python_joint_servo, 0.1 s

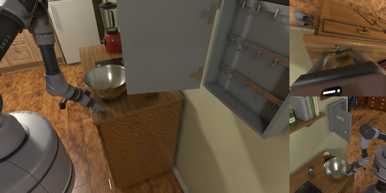R joints -9 54 137 38 -54 21, 450 -12 927, 56 -21 -80, 34 94 0, 86. Torso joints 278. Camera -73 -542 1544, 70 33 -63, 41 -91 -3
arm.servo_j([-0.155, 0.935, 2.385, 0.666, -0.937, 0.363])
arm.gripper.move(0.086)
torso.move(0.278)

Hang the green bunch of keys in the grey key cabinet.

arm.servo_j([-0.148, 0.945, 2.375, 0.659, -0.937, 0.362])
arm.gripper.move(0.087)
